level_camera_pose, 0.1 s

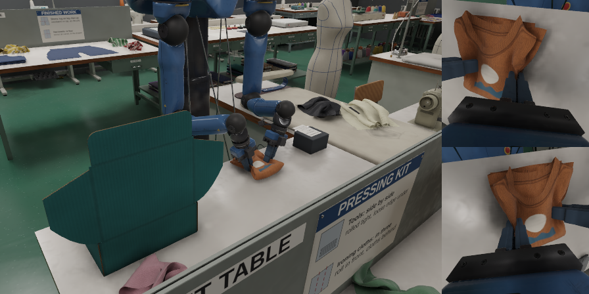R 132 698 1179, 28 94 20, 74 -34 57, 8. L 220 700 1245, -27 94 -22, 75 34 56, 7. Base. Camera 724, 1 46 89, 100 -3 0
R533675545528594520574466557008 L555675561473594478575534556007 B500500500

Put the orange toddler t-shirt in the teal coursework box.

R533672544528594519574466558008 L555672561475594478576534556007
